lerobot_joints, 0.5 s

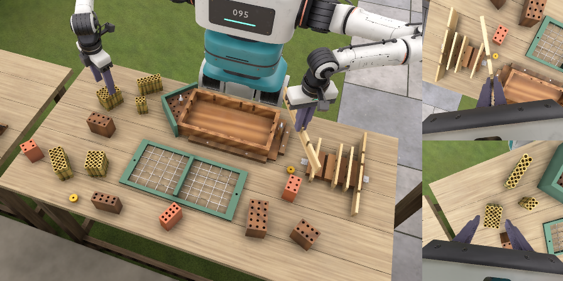R joints 105 91 -103 119 -89 92 -123, 338 -427 104, 0 0 -100, 47 88 0, 74. L joints 121 65 -110 128 105 -89 -89, 346 264 166, 0 1 -100, 50 -87 -1, 7. Torso joints 390. Base. Camera 1034 201 1029, -53 -17 -83, -32 95 1
{"right_j1.pos": 104.6, "right_j2.pos": 90.7, "right_j3.pos": -102.8, "right_j4.pos": 119.2, "right_j5.pos": -89.4, "right_j6.pos": 91.9, "right_j7.pos": -123.4, "right_grip.pos": 58, "left_j1.pos": 121.4, "left_j2.pos": 64.6, "left_j3.pos": -110.4, "left_j4.pos": 128.0, "left_j5.pos": 104.8, "left_j6.pos": -89.1, "left_j7.pos": -89.4, "left_grip.pos": 6, "t1.pos": 389.8, "forward.pos": 0.0, "left.pos": 0.0, "turn_left.pos": 0.0}

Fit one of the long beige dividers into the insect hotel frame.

{"right_j1.pos": 104.5, "right_j2.pos": 90.8, "right_j3.pos": -102.8, "right_j4.pos": 119.2, "right_j5.pos": -89.4, "right_j6.pos": 91.7, "right_j7.pos": -123.5, "right_grip.pos": 58, "left_j1.pos": 120.8, "left_j2.pos": 35.6, "left_j3.pos": -107.7, "left_j4.pos": 126.6, "left_j5.pos": 110.7, "left_j6.pos": -76.5, "left_j7.pos": -27.9, "left_grip.pos": 0, "t1.pos": 390.5, "forward.pos": 0.0, "left.pos": 0.0, "turn_left.pos": 0.0}
